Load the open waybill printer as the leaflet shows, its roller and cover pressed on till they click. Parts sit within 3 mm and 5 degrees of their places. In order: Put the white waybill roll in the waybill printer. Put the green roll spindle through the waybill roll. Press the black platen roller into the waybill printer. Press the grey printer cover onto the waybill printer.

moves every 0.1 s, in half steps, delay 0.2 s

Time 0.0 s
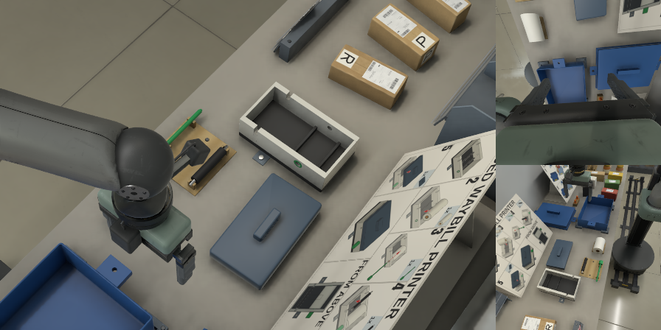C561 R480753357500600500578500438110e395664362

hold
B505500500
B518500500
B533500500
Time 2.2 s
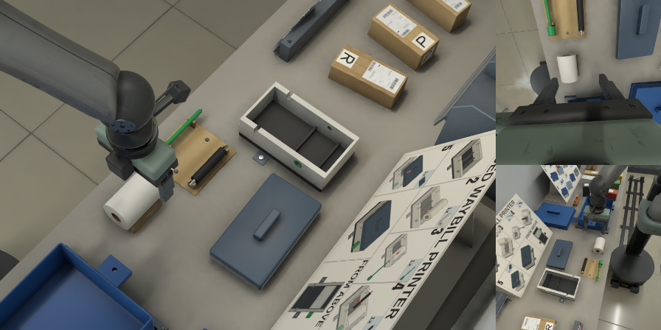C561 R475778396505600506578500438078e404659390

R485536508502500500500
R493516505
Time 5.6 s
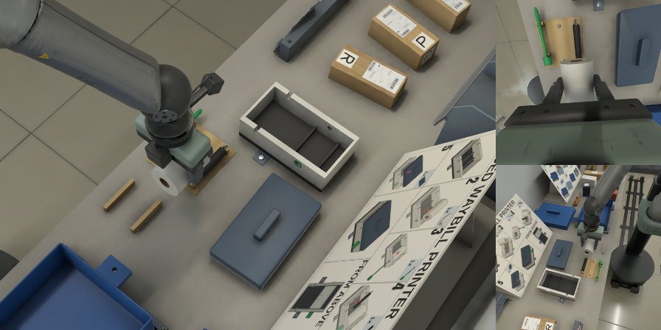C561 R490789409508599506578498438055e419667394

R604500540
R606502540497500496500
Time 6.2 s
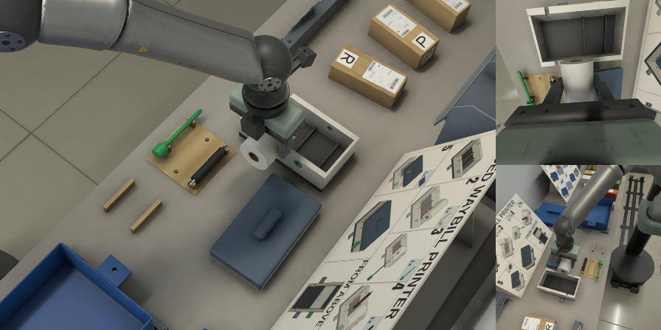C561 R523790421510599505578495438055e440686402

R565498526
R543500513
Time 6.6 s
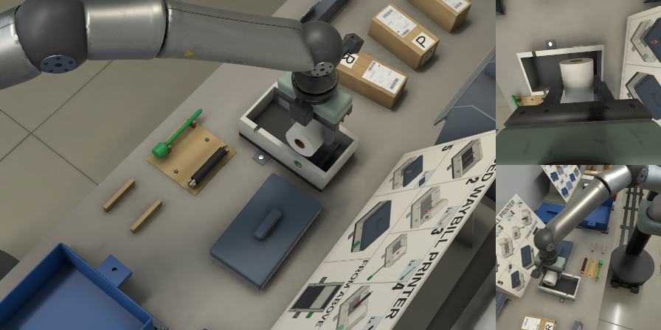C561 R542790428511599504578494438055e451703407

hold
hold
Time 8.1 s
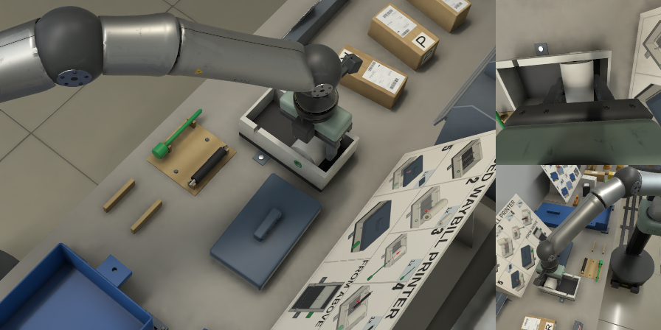C561 R544804429512599504578493438055e455712408

hold
R500496500
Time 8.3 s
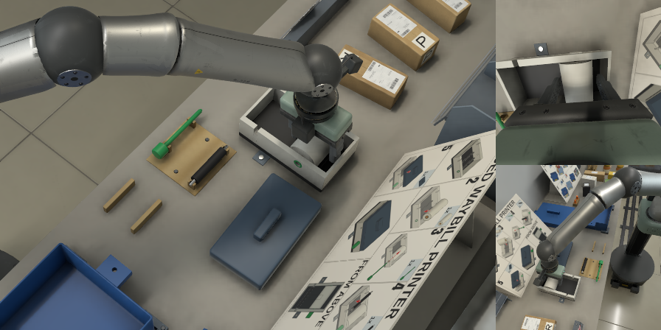C561 R544804429512599504578493438068e455712408

R500478500
R496456499
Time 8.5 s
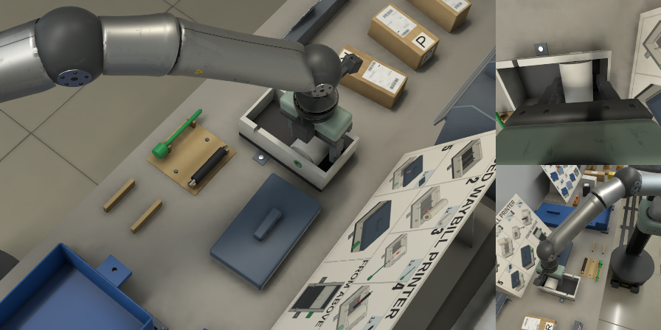C561 R544804429512599504578493438068e455712408

R477438498504500499500
R455436497508500497476
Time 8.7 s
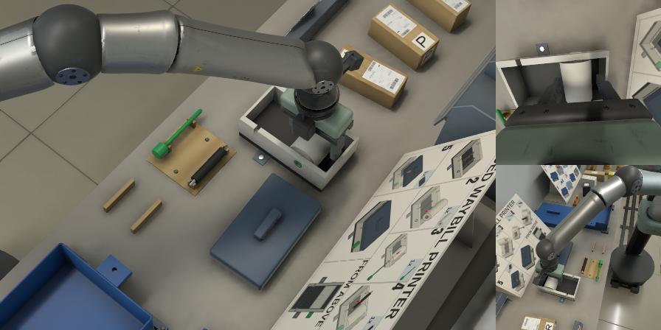C561 R544802429512599504578493438068e454711408

R427464497511500494500e445402462
R404500497515500492500
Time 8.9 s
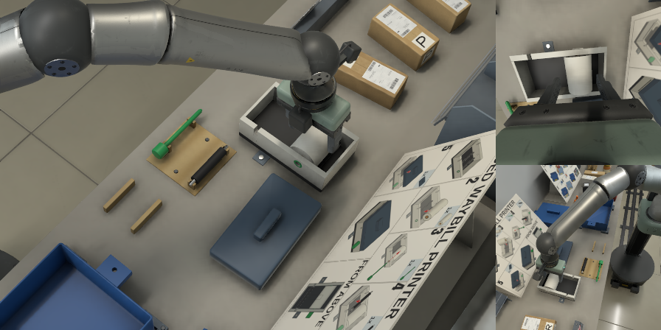C561 R541793428513599506578494438068e452705407

R394516495517500491500
R392516495517498491500
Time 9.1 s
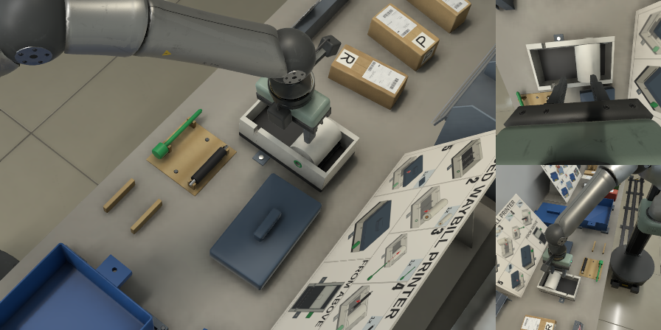C561 R534790428515598509578494438044e446694403

R392518495517498493500
R392518495517500493500
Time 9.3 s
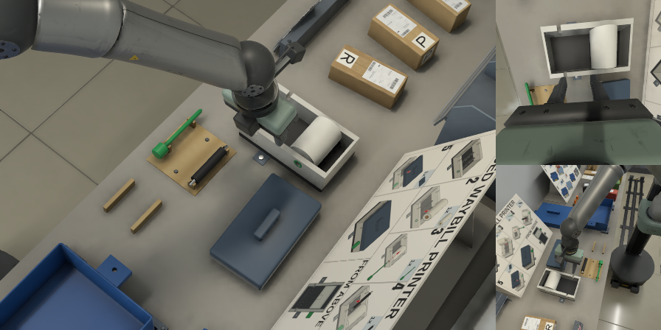C561 R523792428519597516578495437044e439685398

R392516495517500491500
R394516495517498491500
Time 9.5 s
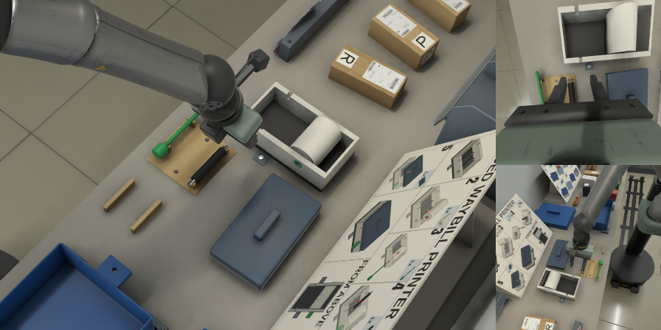C561 R508794427523594523578496437044e433678393

R398516494517498493500
R410514494515500494500
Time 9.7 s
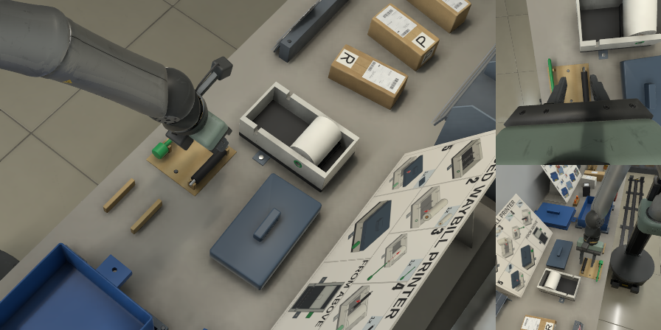C561 R496796427527592529578497437044e428674387

R433510497512500496500
R457506499508498499500
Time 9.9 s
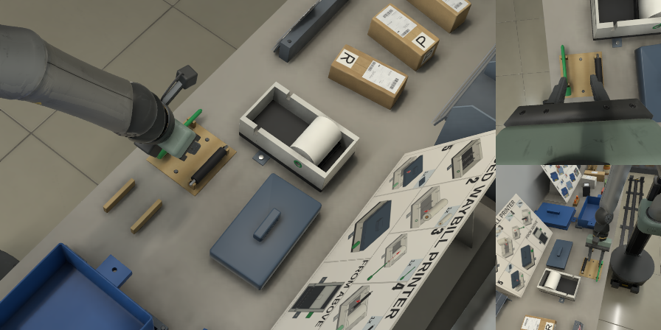C561 R485798426530589535578498437044e424673378

R480504501504498499500
hold
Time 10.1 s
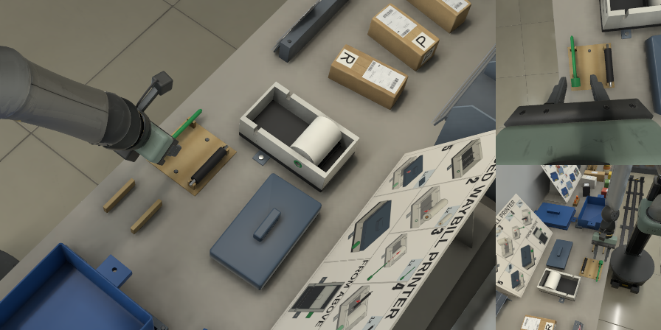C561 R479799426531587538578499437044e421673372

hold
hold
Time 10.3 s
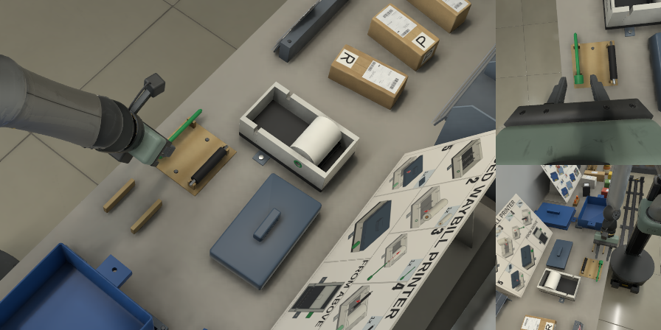C561 R477799426531587539578500438044e421673369

R502514500500500500495
R502530500
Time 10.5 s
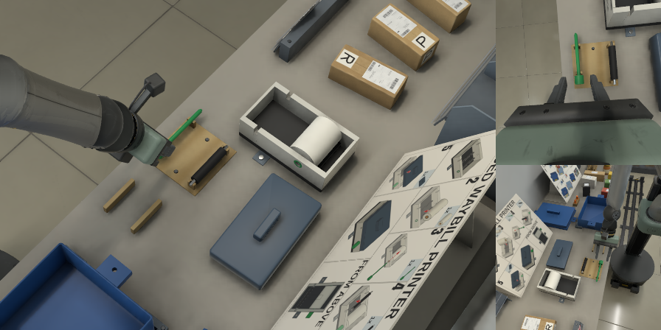C561 R477799426531587539578500438044e421673369

R502536500
R502534498
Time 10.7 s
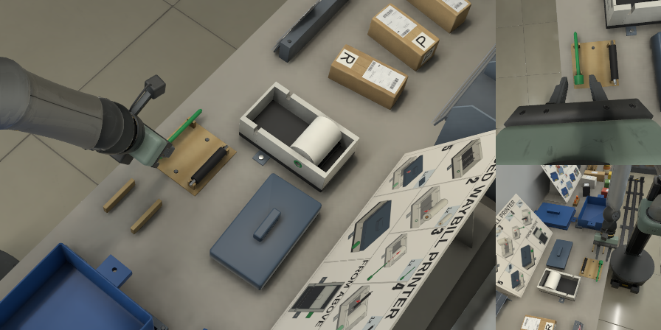C561 R477801426531587539578500438039e422674369

R500528500
R500520500
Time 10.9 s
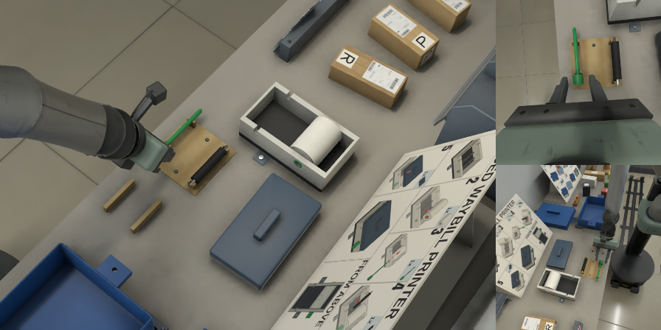C561 R478805426531587539578500438039e425677368

R500510500
hold
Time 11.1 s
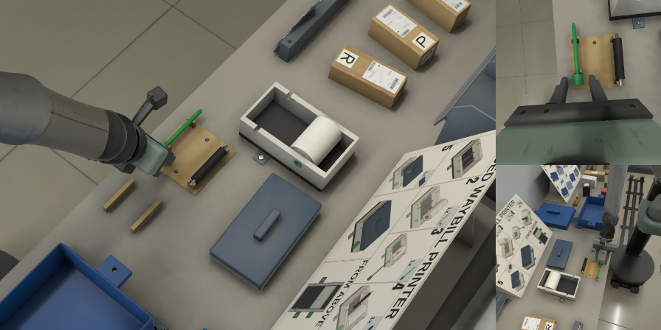C561 R478807426531586539578500438039e428679367

R500500500
R500500500500500500461
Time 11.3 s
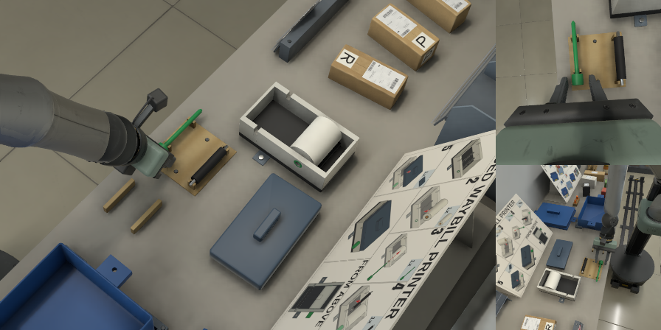C561 R478809426531587539578500438039e429680367

hold
hold
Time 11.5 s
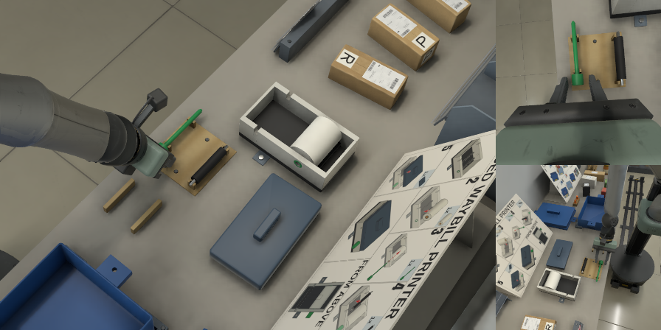C561 R478809426531587539578500438037e429680367

hold
hold
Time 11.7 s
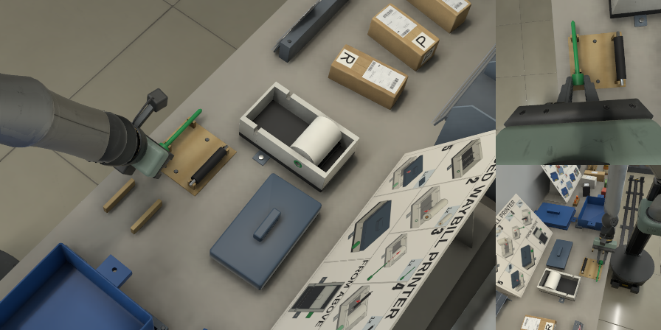C561 R478809426531587539578500438020e429680367

hold
R498480498498500502500
R501460492496500503500
R516448475495500505500
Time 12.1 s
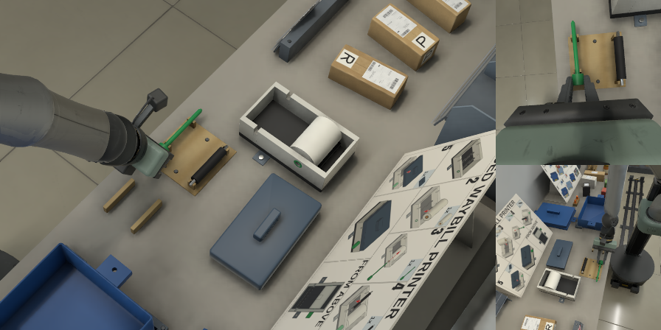C561 R478809426531587539578500438020e429680367

R540450459493502507500
R560466446491502507500
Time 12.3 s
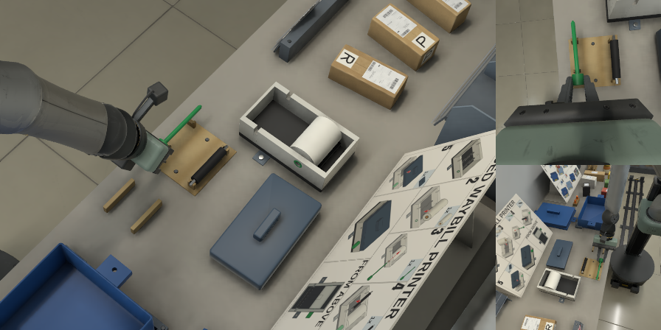C561 R478804425531587538578500438020e425676369

R573484438491500507500
R580494433493500505500
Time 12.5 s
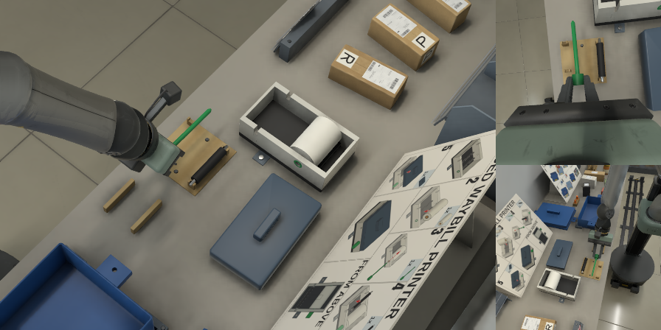C561 R483798419528590535578500437020e421673371

R581496435493502505500
R578498441493502505500
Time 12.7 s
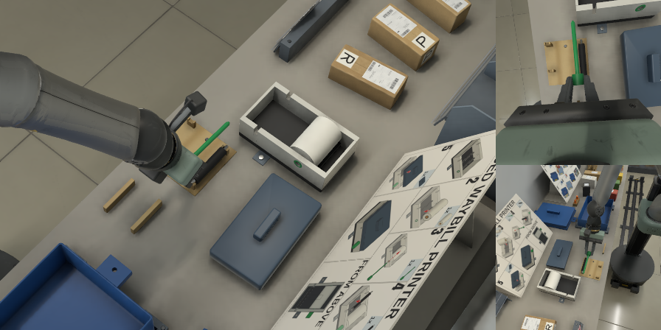C561 R492796412525591532578501437020e422673371

R573500448494500503500
R564504457496500501500
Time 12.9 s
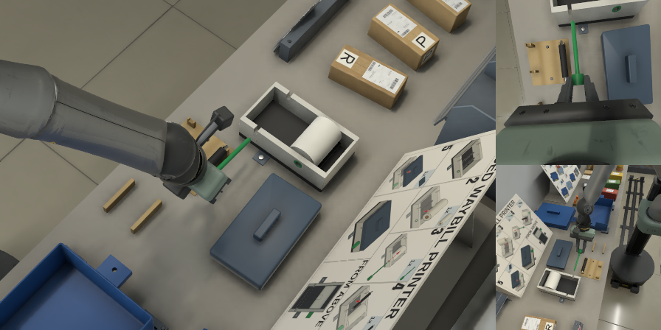C561 R501796405523593529577501437020e425676370

R556508469496502501500
R544508481
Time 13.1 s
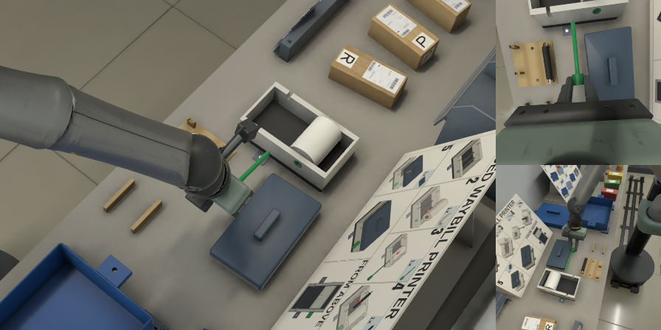C561 R508796399522594528578500437020e429680370

R530508487500500500500
R517504493
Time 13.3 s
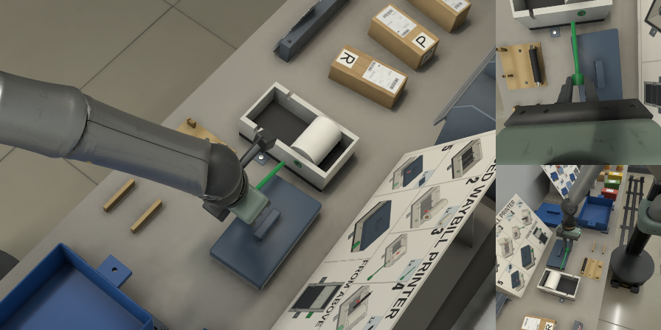C561 R514797396522594526577500436020e432683369

hold
hold
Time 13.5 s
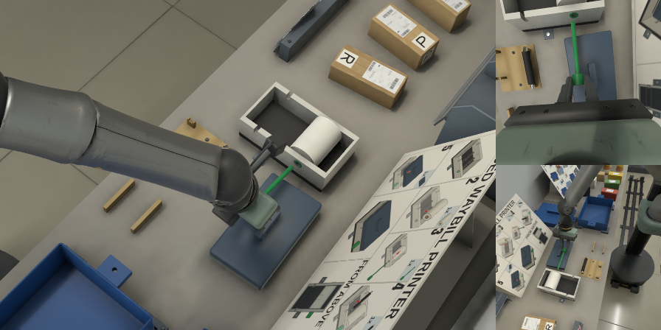C561 R517798395522594527577500436020e434685369

hold
R505500507
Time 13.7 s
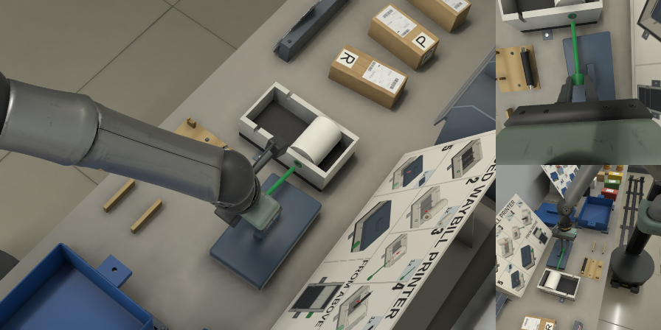C561 R517798395522594527577500436020e435686369

R513502516
R518506522
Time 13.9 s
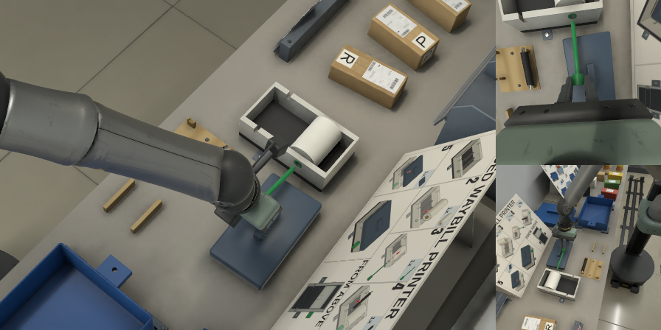C561 R517798395522594527577500436020e435686369

R520508525
R523508531504500497500
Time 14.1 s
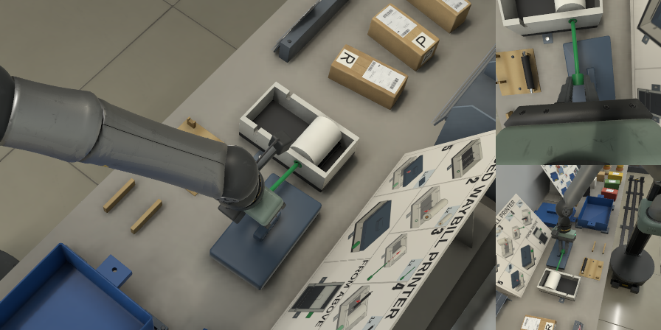C561 R519798397522594527577500436020e436687370

R525512532507500495500
R533516543511500490500
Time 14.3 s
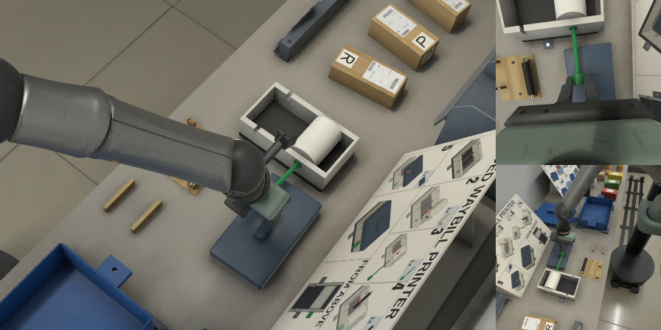C561 R521799400522594527577500437020e438688372

R534518545511500490500
R530510538509500493500
